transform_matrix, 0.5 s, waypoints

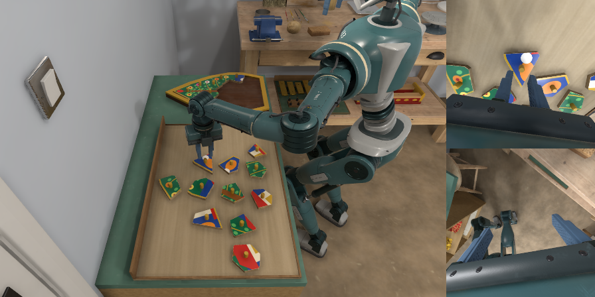R 356 -323 290, 0 0 -100, 0 -100 0, 110. L 275 569 70, 1 0 -100, -51 -86 0, 28. Base. Camera -256 1040 801, 49 -51 -71, -73 -69 0
right matrix: 1.000 -0.001 0.000 0.356 -0.001 -1.000 0.000 -0.323 0.000 0.000 -1.000 0.290; gripper: 0.110
left matrix: 0.859 -0.512 0.009 0.275 -0.512 -0.859 -0.003 0.569 0.010 -0.002 -1.000 0.070; gripper: 0.028
base: 0.000 0.000 0.000

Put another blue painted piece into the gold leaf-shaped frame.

left matrix: 0.859 -0.511 0.014 0.278 -0.511 -0.859 0.002 0.567 0.011 -0.009 -1.000 0.034; gripper: 0.000
